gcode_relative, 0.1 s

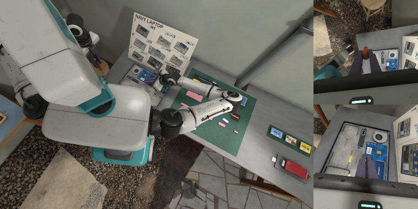R 396 -93 28, 24 64 -73, 94 -35 0, 4. L 369 170 222, 0 1 -100, 92 -39 0, 20. Base. Camera -73 -191 940, 33 1 -95, 12 -99 3

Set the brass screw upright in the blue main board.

T1 G91 G1 X0.3 Y-0.1 Z-0.2 A0.0 B0.0 C0.0 S15.1
T2 G91 G1 X0.0 Y0.0 Z0.0 A0.0 B0.0 C0.0 S9.6
